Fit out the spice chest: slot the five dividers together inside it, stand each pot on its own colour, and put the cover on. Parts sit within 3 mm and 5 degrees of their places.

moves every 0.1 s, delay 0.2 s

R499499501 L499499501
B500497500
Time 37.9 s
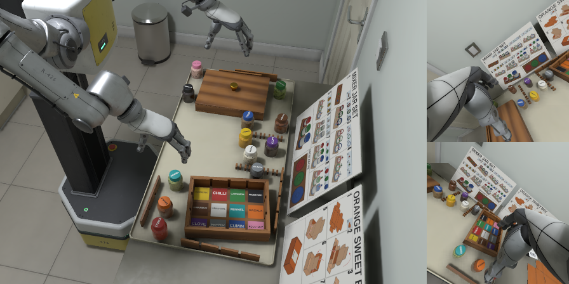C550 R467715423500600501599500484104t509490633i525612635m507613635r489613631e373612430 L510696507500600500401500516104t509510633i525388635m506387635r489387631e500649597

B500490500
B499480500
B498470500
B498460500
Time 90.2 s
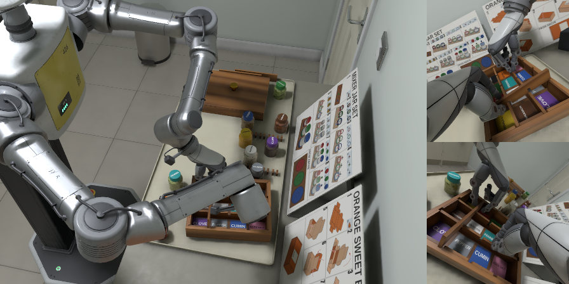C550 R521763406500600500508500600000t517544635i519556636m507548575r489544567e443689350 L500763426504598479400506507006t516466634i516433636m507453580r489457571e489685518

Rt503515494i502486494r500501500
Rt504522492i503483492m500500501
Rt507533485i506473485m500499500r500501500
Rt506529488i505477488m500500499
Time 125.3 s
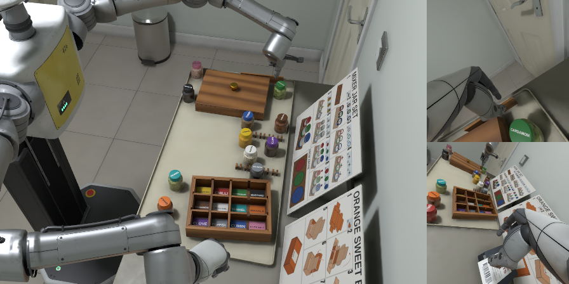C550 R496730346499600500570500572032t513517634i516584635m507547580r489544572e395663325 L561762560501600506483506402005t516465634i517434636m507453580r489456571e484679568

L498499500
hold
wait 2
L497512504
L495522506
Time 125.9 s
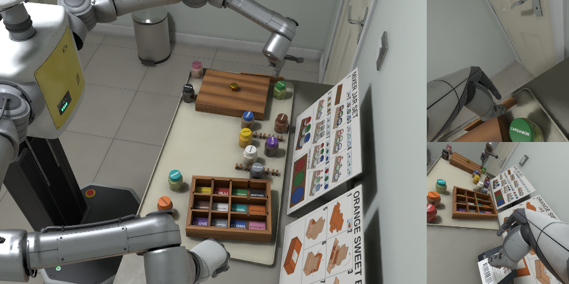C550 R496730346499600500570500572032t513517634i516584635m507547580r489544572e395663325 L561762560501600506483506402005t516465634i517434636m507453580r489456571e484679568

L495518506
hold
hold
hold
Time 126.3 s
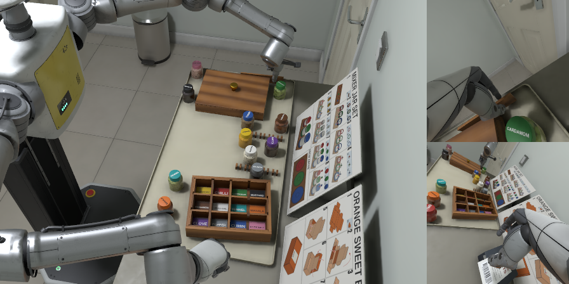C550 R496730346499600500570500572032t513517634i516584635m507547580r489544572e395663326 L560769561501600506483506402005t516465634i517434636m507453580r489456571e484682568

L499499500
hold
hold
hold
L499500500t500499500i500502500
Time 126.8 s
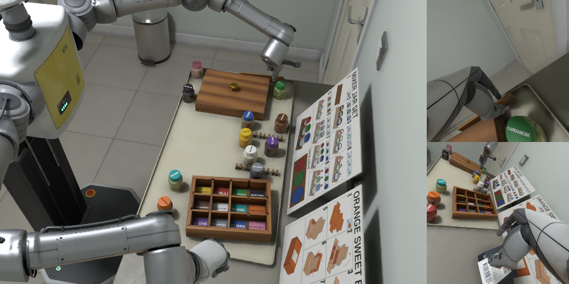C550 R496730346499600500570500572032t513517634i516584635m507547580r489544572e395663326 L560769561501600506483506402005t516465634i517434636m507453580r489456571e484682568

L499501500t501496500i501505500
Li501506500
Lt501496500i501506500
Lt500496500i500506500
hold
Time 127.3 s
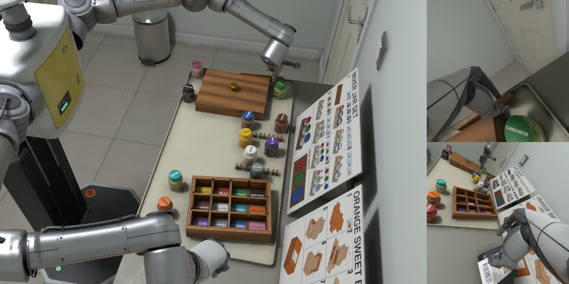C550 R496730346499600500570500572032t513517634i516584635m507547580r489544572e395663326 L560769561501600506483506402000t517462634i518439636m507453580r489456571e484683568

Lt500496499i501506498
L499499501t501486495i503517493m500500497r500500498
L499497501t503475489i505525487r500500497
L499493501t503473488i505527486m500500496r500500497
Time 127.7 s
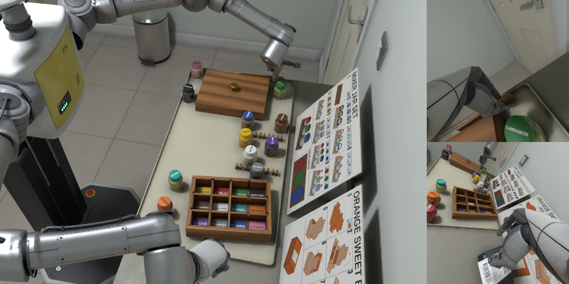C550 R496730346499600500570500572032t513517634i516584635m507547580r489544572e395663325 L560769561501600506483506402000t517461634i518442636m507453580r489456571e484683568

L499485501t503472488i506527486m500500497r500500497
L498477500t502473488m500500497r500500497
L497468496500501500500t502473488m500500497r500500497
L496462489500503500500t503473488m500500497r500500497
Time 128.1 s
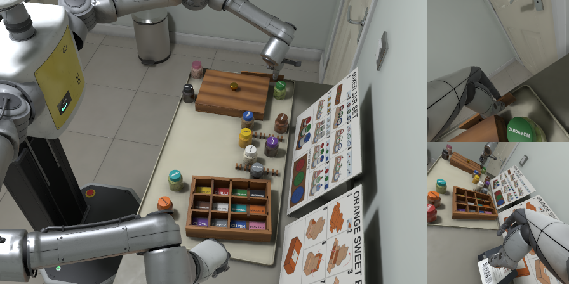C550 R496730346499600500570500572032t513517634i516584635m507547580r489544572e395663325 L560765561501600506483506402000t517459634i518443635m507453575r489456567e483679569

L493466471500507500500t503473488m500500497r500499497
L489474454500512500500t502473488m500500497r500499497
L486482443500515501500t502473488m500500497
L486487441500516501500t502473488m500499497r500499498
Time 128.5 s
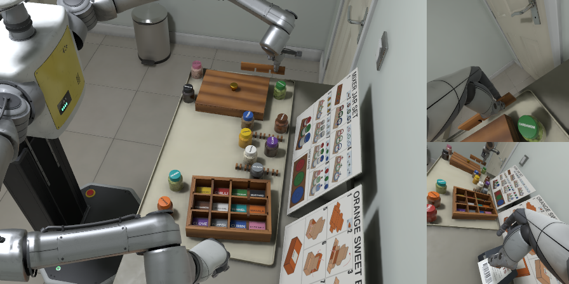C550 R496730346499600500570500572032t513517634i516584635m507547580r489544572e395663325 L558751552502600506475506403000t517459634i518443635m507453572r489456563e483670569

L486491440500516501500t502473488
L486493441500515501500t502473488m500499498r499499499
L486494441500515501500t502473488r499499499
L486495441500516500500t502473488
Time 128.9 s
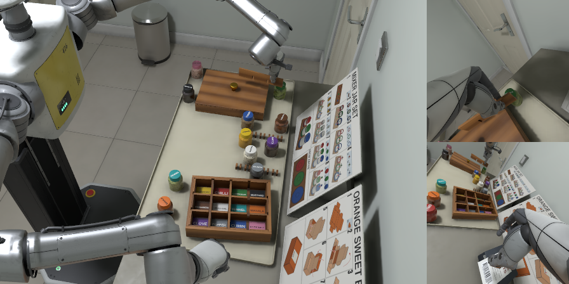C550 R496730346499600500570500572032t513517634i516584635m507547580r489544572e395663325 L553747527503600506454506412000t517459634i518443635m507452568r489454561e485666561

L485496441499516500500t502473488
L485497441499516501500t502473488
L486499441500516501500t502473488
L487499441500516500500t502473488
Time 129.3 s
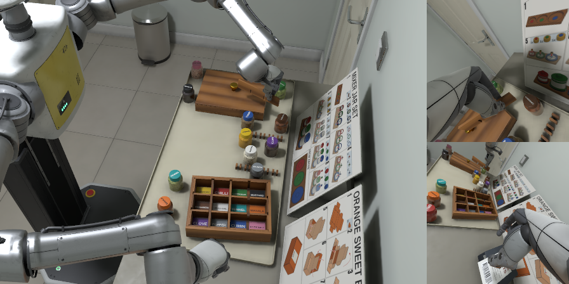C550 R496730346499600500570500572032t513517634i516584635m507547580r489544572e395663325 L548745502503600505435506424000t517459634i518443635m507451568r488454560e488665549

L486499441500516500500t502473488
L485500442499516500500t502473488
L485500442499516500500t502473488
L486501441499516500500t502473488
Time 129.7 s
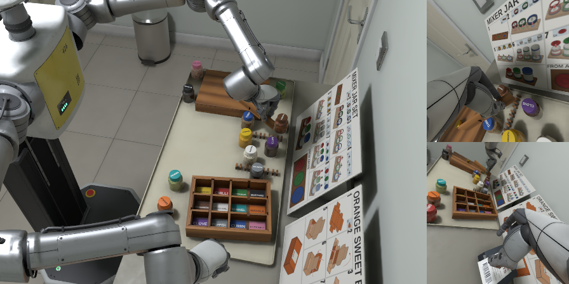C550 R496730346499600500570500572032t513517634i516584635m507547580r489544572e395663326 L542745477504600506419506441000t517459634i518443635m507451568r488454560e489665533

L486501441500516500500t502473488
L486502441500516500500t502473488
L486502442500516500500t502473488
L486503442499516499500t502473488
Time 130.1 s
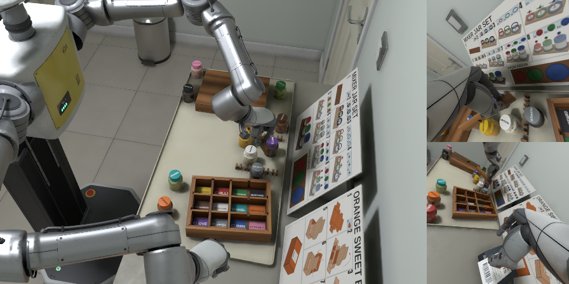C550 R496730346499600500570500572032t513517634i516584635m507547580r489544572e395663326 L537746451504600505408506462000t517459634i518443635m507451568r488454560e488667517

L486504442499516499500t502473488
L486505442499516500500t502473488
L486506442499516500500t502473488
L487507443499515499500t502473488
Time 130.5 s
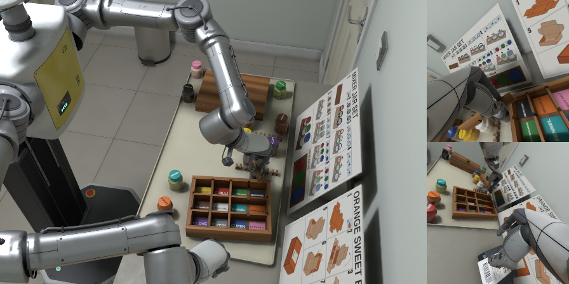C550 R496730346499600500570500572032t513517634i516584635m507547580r489544572e395663326 L531748426505600504401506484000t517459634i518443635m507451568r488454560e484671499

L488509451499513499500t502473488
L490510462499511499500t502473488
L495508479499507499500t502473488
L498504494t502473488
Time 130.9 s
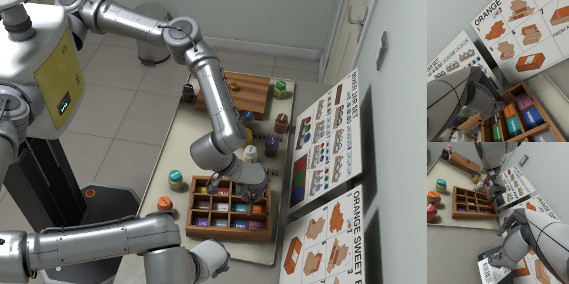C550 R496730345499600500570500572032t513517634i516584635m507547580r489544572e395663326 L526751403506600503400506504000t517459634i518443635m507451568r488454560e477677484

L500501502t501473488
Lt501473488
Lt501473488
Lt501473488
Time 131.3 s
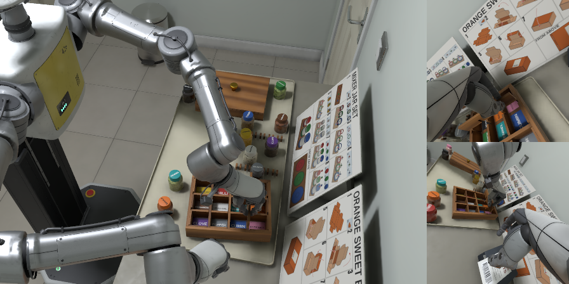C550 R496730346499600500570500572032t513517634i516584635m507547580r489544572e395663326 L526754399506600502401506508000t517459634i518443635m507451568r488454560e476678482

Lt501473488
Lt501473488
Lt501473488
L499498503t501473488
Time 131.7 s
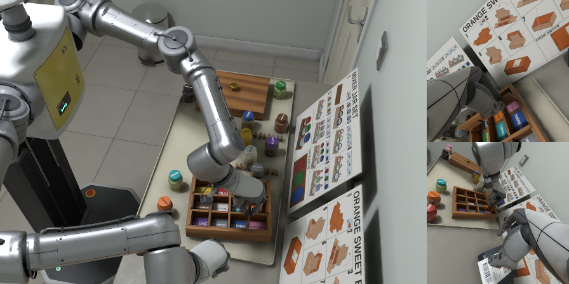C550 R496730346499600500570500572032t513517634i516584635m507547580r489544572e395663326 L526754399507600502401506508000t517459634i518443635m507451568r488454560e476678482

Lt501473488
Lt501473488i505527486
Lt501473488
Lt501473488
L499500502500499500500t501473488
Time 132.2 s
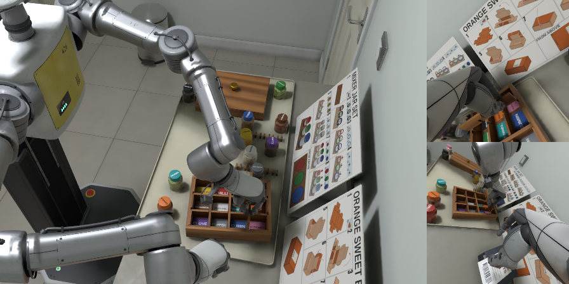C550 R496730346499600500570500572032t513517634i516584635m507547580r489544572e395663326 L526753400507600502401506508000t517459634i518443635m507451568r488454560e476678483

L499503502501498499500t501473488
L498505502501498499500t501473488
L498504501t501473488
L499503501t501473488
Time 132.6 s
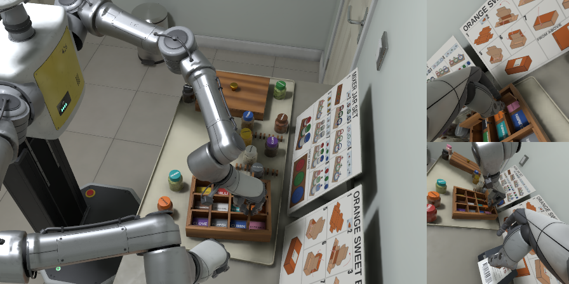C550 R496730346499600500570500572032t513517634i516584635m507547580r489544572e395663326 L526755400507600503400507507000t517459634i519443635m507451567r488454560e475679482

L499503501t501473488
L499503502t501473488
L499504502t501473488
L499504502t501473488
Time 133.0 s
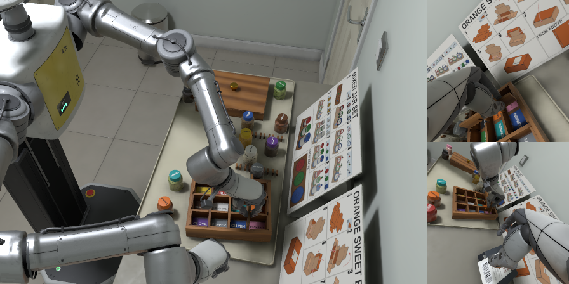C550 R496730346499600500570500572032t513517634i516584635m507547580r489544572e395663326 L526757400507600503400507506000t517459634i519443635m507451567r488454560e475680481

L499504502t501473488
L498503502t501474488e498509497
Lt501474488e499509499
Lt501474488
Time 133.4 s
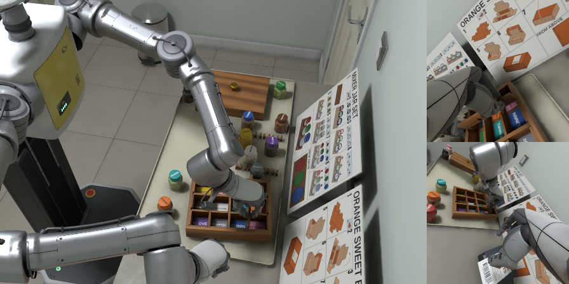C550 R496730346499600500570500572032t513517634i516584635m507547580r489544572e395662326 L526758400507600503400507506000t517459634i519443635m507451567r488454560e475681481

Lt501474489
L499500501t501474489
Lt501474489
Lt501474488
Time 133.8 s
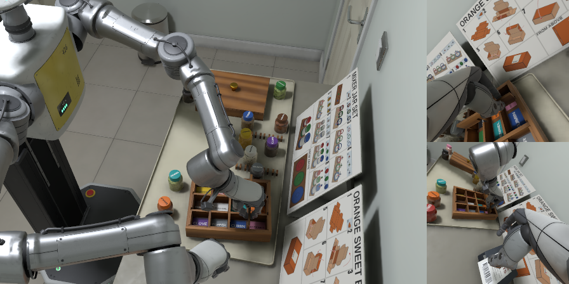C550 R496730346499600500570500572032t513517634i516584635m507547580r489544572e395663326 L526759400507600503400507506000t517458633i519443636m507451567r488454560e475682481

L498498501t501474488
L498495501t501474488
L498493501t501474488
L499491502t501474488
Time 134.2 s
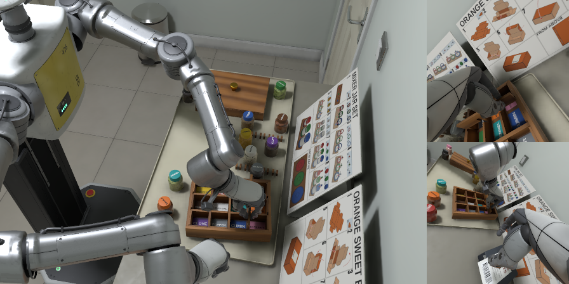C550 R496730346499600500570500572032t513517634i516584635m507547580r489544572e395663326 L526758400507600503400507506000t517458633i519443636m507451567r488454560e475682481

L499491502t501474488
L498493502t501474488
Lt501474488
Lt501474488
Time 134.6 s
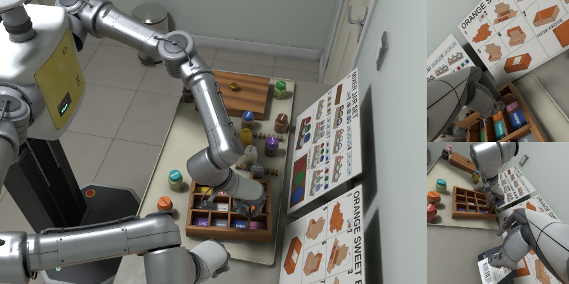C550 R496730346499600500570500572032t513517634i516584635m507547580r489544572e395663326 L526756400507600503400507506000t517458633i519443636m507451567r488454560e475680482

Lt501474488
Lt501474488
Lt501474488
L499498502499498499500t501474489
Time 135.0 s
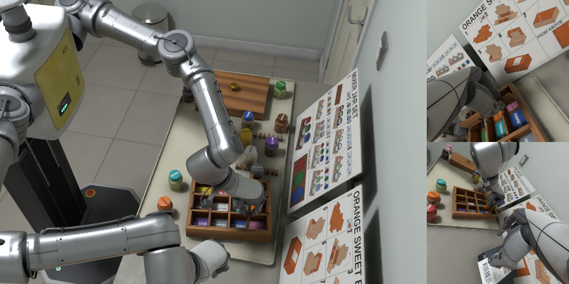C550 R496730346499600500570500572032t513517634i516584635m507547580r489544572e395663326 L526756400507600503400507506000t517459633i519443636m507451567r488454560e475680482

L499497503497496498500t502474489
L499497503497496498500t502474488
Lt502474488
L499499502500499500500t502474488
